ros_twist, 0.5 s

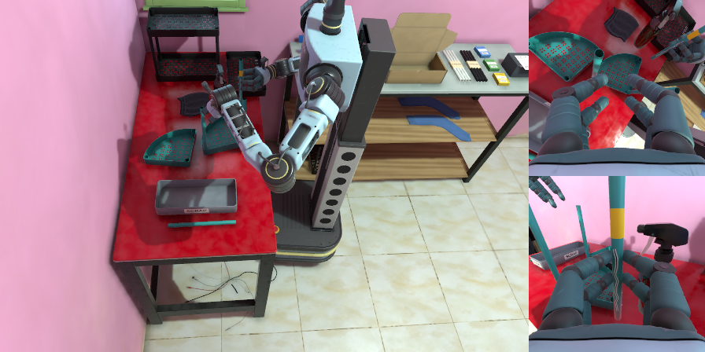R 339 -207 175, 81 59 0, 59 -81 0, 8, tips 19 -11 130, 19 13 130, -19 13 130, -19 -11 130. L 413 85 284, 20 -58 -79, -71 -64 29, 24, tips 19 20 131, 19 -20 131, -19 -20 131, -19 20 131. Base. Camera 269 1124 1266, -3 -61 -79, -100 -3 6

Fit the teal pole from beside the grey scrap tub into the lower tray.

right_twist: {linear: {x: -0.002, y: 0.000, z: 0.000}, angular: {x: 0.00, y: 0.00, z: 0.00}}
right_gripper: {position: 0.000}
right_thumb: {thumb_x: -0.002, thumb_y: -0.001, thumb_z: 0.001}
right_index: {index_x: 0.000, index_y: 0.000, index_z: 0.000}
right_middle: {middle_x: 0.000, middle_y: 0.000, middle_z: 0.000}
right_ring: {ring_x: 0.000, ring_y: 0.000, ring_z: 0.000}
left_twist: {linear: {x: 0.003, y: 0.032, z: 0.001}, angular: {x: 0.02, y: 0.05, z: 0.07}}
left_gripper: {position: 0.023}
left_thumb: {thumb_x: 0.000, thumb_y: 0.000, thumb_z: 0.000}
left_index: {index_x: 0.000, index_y: 0.000, index_z: 0.000}
left_middle: {middle_x: 0.000, middle_y: 0.000, middle_z: 0.000}
left_ring: {ring_x: 0.000, ring_y: 0.000, ring_z: 0.000}
cmd_vel: {linear: {x: 0.000, y: 0.000}, angular: {z: 0.000}}
